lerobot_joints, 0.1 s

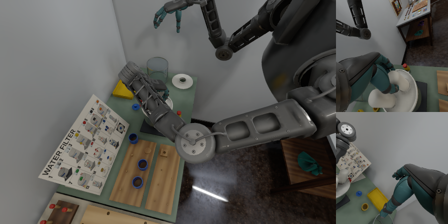R joints 20 17 5 131 33 -98 -3, 509 -244 1254, 24 9 -97, 91 33 25, 96, tips 15 -12 123, 21 106 124, 4 106 125, -13 107 122. L joints 60 22 -68 74 98 -93 -93, 488 56 1054, 0 0 -100, 77 64 0, 40, tips 14 -19 125, 24 -74 126, 6 -73 126, -10 -43 56. Torso joints 533. Base. Camera 374 519 1638, 8 -56 -82, -98 -19 3
{"right_j1.pos": 20.1, "right_j2.pos": 16.5, "right_j3.pos": 5.4, "right_j4.pos": 130.7, "right_j5.pos": 33.2, "right_j6.pos": -98.4, "right_j7.pos": -3.2, "right_grip.pos": 100, "right_thumb_x.pos": 15.1, "right_thumb_y.pos": -12.2, "right_thumb_z.pos": 123.0, "right_index_x.pos": 21.1, "right_index_y.pos": 105.7, "right_index_z.pos": 124.2, "right_middle_x.pos": 4.0, "right_middle_y.pos": 106.3, "right_middle_z.pos": 125.3, "right_ring_x.pos": -12.5, "right_ring_y.pos": 106.7, "right_ring_z.pos": 121.6, "left_j1.pos": 59.8, "left_j2.pos": 22.5, "left_j3.pos": -68.1, "left_j4.pos": 74.0, "left_j5.pos": 98.0, "left_j6.pos": -93.1, "left_j7.pos": -93.2, "left_grip.pos": 42, "left_thumb_x.pos": 14.5, "left_thumb_y.pos": -18.7, "left_thumb_z.pos": 124.5, "left_index_x.pos": 24.2, "left_index_y.pos": -73.9, "left_index_z.pos": 125.9, "left_middle_x.pos": 6.4, "left_middle_y.pos": -73.4, "left_middle_z.pos": 125.5, "left_ring_x.pos": -9.9, "left_ring_y.pos": -43.0, "left_ring_z.pos": 55.8, "t1.pos": 532.7, "forward.pos": 0.0, "left.pos": 0.0, "turn_left.pos": 0.0}

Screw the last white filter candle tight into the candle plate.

{"right_j1.pos": 20.2, "right_j2.pos": 16.6, "right_j3.pos": 5.3, "right_j4.pos": 130.7, "right_j5.pos": 33.2, "right_j6.pos": -98.4, "right_j7.pos": -3.2, "right_grip.pos": 100, "right_thumb_x.pos": 14.9, "right_thumb_y.pos": -12.0, "right_thumb_z.pos": 123.1, "right_index_x.pos": 21.1, "right_index_y.pos": 105.6, "right_index_z.pos": 124.3, "right_middle_x.pos": 3.9, "right_middle_y.pos": 106.3, "right_middle_z.pos": 125.3, "right_ring_x.pos": -12.6, "right_ring_y.pos": 106.7, "right_ring_z.pos": 121.6, "left_j1.pos": 54.4, "left_j2.pos": 30.3, "left_j3.pos": -64.3, "left_j4.pos": 85.4, "left_j5.pos": 93.9, "left_j6.pos": -78.6, "left_j7.pos": -69.0, "left_grip.pos": 53, "left_thumb_x.pos": 15.5, "left_thumb_y.pos": -12.7, "left_thumb_z.pos": 124.5, "left_index_x.pos": 24.2, "left_index_y.pos": -81.9, "left_index_z.pos": 125.9, "left_middle_x.pos": 6.4, "left_middle_y.pos": -80.4, "left_middle_z.pos": 125.5, "left_ring_x.pos": -9.9, "left_ring_y.pos": -43.0, "left_ring_z.pos": 56.8, "t1.pos": 532.5, "forward.pos": -0.2, "left.pos": 0.0, "turn_left.pos": 0.0}
